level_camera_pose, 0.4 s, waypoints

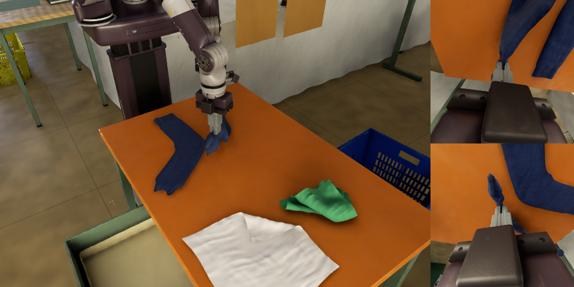R -17 584 812, 1 100 0, -86 1 50, 3. L -30 584 1055, 0 100 0, -85 0 -52, 4. Base. Camera 1481, -2 62 79, 100 3 0
R496646453501600500414501550003 L493646514500600500415500448004 B500500500

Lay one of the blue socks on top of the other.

R477650435500600499418500557000 L470649496500600500419500441000
